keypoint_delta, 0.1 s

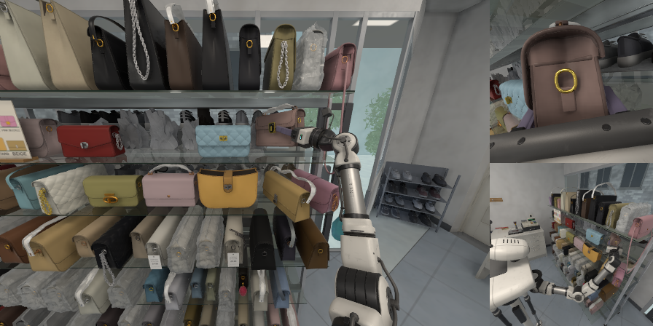R 160 59 651, -63 -16 76, 77 0 64, 67. Base. Head 0 17. Camera 1498, 0 30 96, 100 0 0

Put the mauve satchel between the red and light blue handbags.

R499499499507498506493498495 B500500500
